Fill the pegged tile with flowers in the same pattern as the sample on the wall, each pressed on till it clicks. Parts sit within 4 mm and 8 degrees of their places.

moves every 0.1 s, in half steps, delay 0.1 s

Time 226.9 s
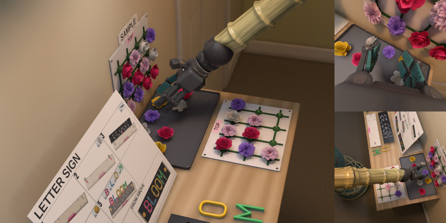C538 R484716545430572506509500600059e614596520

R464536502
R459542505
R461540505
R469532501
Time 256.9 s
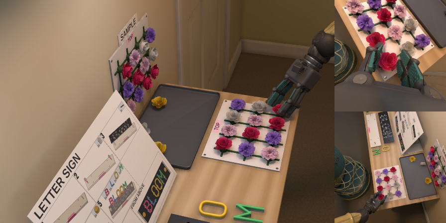C538 R573728542441575470456502590047e689597546

hold
R500508500
R500500500497500497521
hold
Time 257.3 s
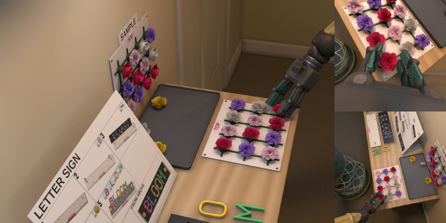C538 R573728542441575470456502590047e689597546

R499498499
hold
R500496497
R501482499
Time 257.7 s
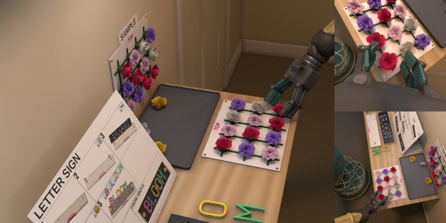C538 R572727542442575469456503590068e688596545

R501460501
R504438502
R512426505500500500540
R528420513500500500540
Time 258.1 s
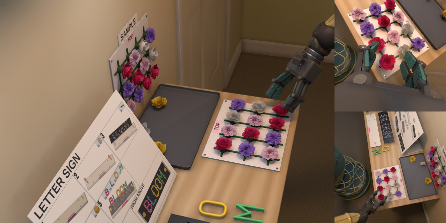C538 R573719543442575469456504590068e689591539

R541422520500500500540e549462441
R544436523500500500529e550472451
R540452521e509462441
R529468517e455444422
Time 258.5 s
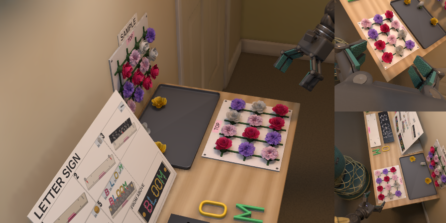C538 R581703546441575469457503590112e699582527

R518476511e432444424
R507486505e450468453
hold
R501502501
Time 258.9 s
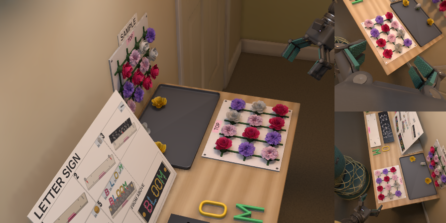C538 R586697549442575469457503590112e690572513

hold
hold
hold
R482504495506498500460
